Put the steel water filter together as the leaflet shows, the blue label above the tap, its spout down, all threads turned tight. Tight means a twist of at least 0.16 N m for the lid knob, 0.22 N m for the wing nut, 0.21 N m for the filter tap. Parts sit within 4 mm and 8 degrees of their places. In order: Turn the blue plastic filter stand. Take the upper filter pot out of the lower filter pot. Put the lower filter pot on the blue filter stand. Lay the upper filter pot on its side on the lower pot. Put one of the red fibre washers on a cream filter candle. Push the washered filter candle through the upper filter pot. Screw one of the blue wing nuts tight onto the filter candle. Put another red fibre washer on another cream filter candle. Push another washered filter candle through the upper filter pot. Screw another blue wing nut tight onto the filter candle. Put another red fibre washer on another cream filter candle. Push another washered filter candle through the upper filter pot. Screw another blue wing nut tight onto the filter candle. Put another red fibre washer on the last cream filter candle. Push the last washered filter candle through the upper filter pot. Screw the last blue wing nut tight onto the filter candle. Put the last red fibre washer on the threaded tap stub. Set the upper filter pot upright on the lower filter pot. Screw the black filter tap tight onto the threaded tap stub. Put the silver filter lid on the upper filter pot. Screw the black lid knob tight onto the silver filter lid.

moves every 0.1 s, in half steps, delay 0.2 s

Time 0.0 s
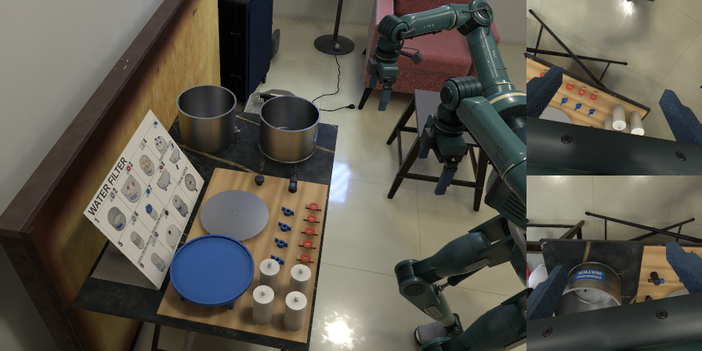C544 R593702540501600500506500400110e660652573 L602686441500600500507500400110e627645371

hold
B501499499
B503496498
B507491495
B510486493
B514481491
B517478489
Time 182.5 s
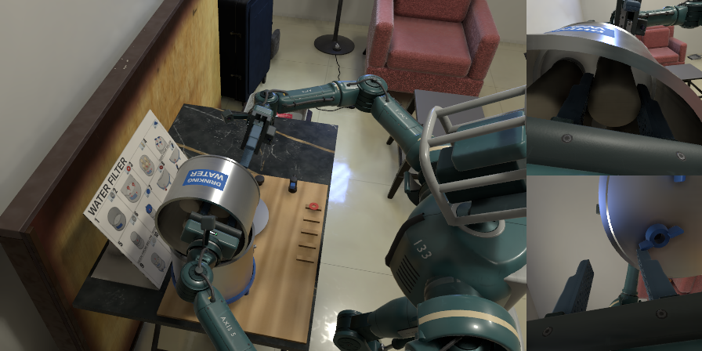C544 R497681446479498402476597503050e580685521 L486693424520500598593533481046e521707313

R467504507500502504500e473494484
R472516504e475504486
R478528504502500502500e483514491
R488534501502500502500e486516495
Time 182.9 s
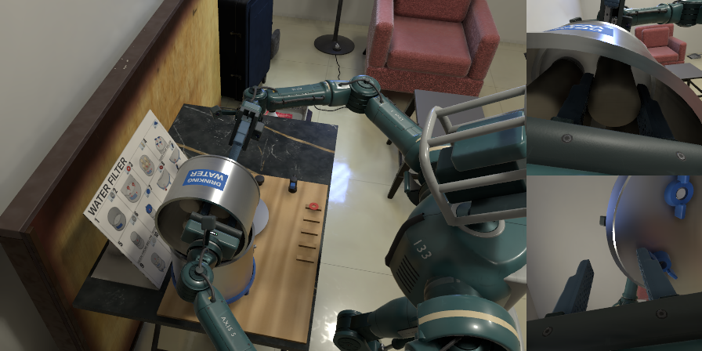C544 R490680448480497402474597503050e575684517 L486693424520501598593533481046e521707313

R500536498
R510536497500502502500
R521528494
R531520492502500502500
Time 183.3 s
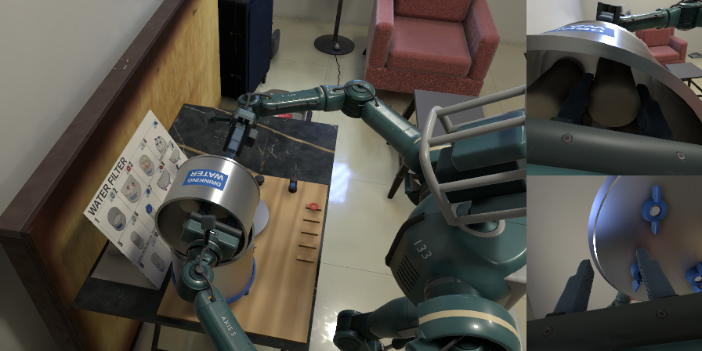C544 R487686448479497402473596503049e572687516 L486693424520501598593533481046e521707313

R537512491
R539508491502498502500
R535496491
R531486492500500504500
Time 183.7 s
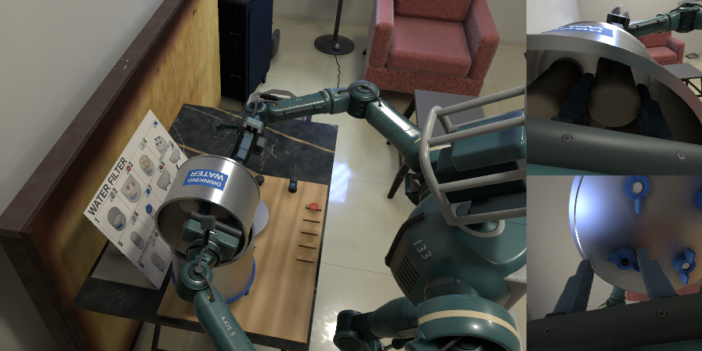C544 R493691447479497402471596504050e577689520 L486693424521501598592532480046e521707314

R525474494
R516466497500500502500
R504462500502500502500
R494464502
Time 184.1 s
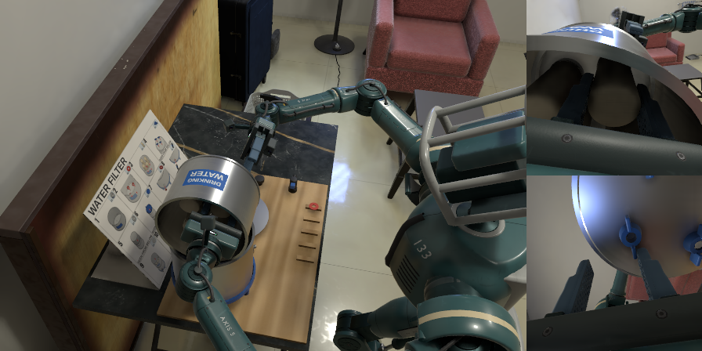C544 R499689445479497402469595504051e582689522 L486693424521500598592533480046e521707314

R480472504500500502500
R469482508500500504500e475488486
R465488509
R465490507500500502500
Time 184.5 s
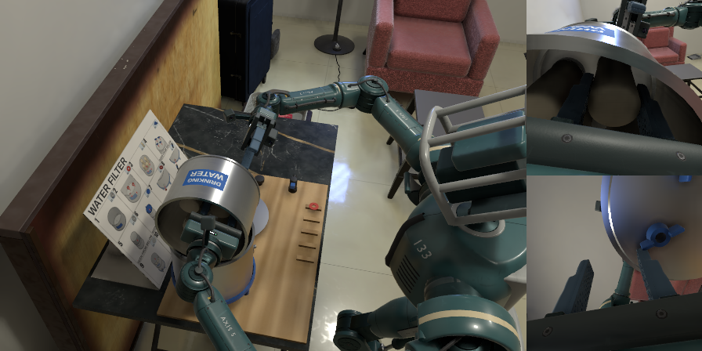C544 R498682445479498402468595505050e581686522 L486693424520500598593533481046e521707313

R465502507500500502500
R469514506
R478526504502500502500
R486534503502502504500
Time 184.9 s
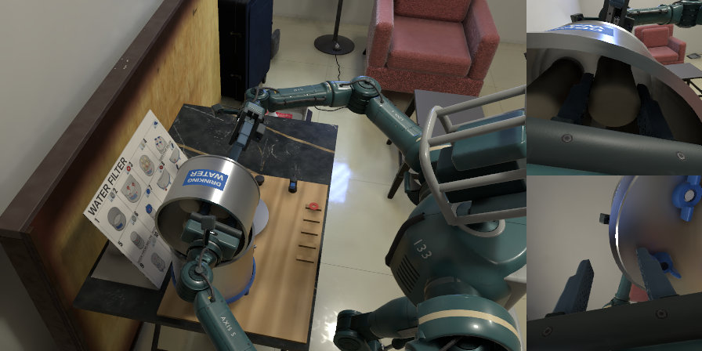C544 R491680447479497402466594505049e575685518 L486693424520501598593533481046e521707313

R498538500
R504534498
R504522498
hold
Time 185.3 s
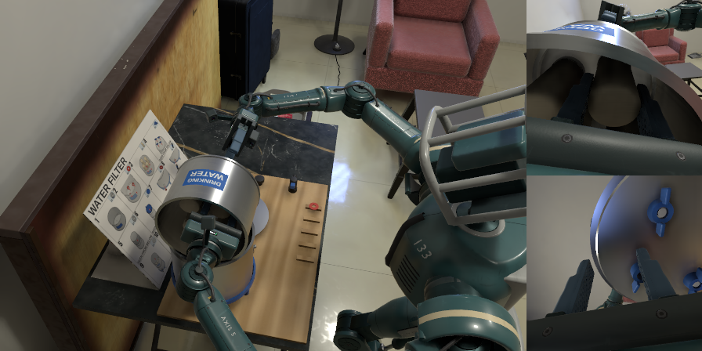C544 R488686447479497402464593505049e573688517 L486693424520501598593533481046e521707313

hold
hold
R514506495500498502500
R529514492 L500498500502498500500
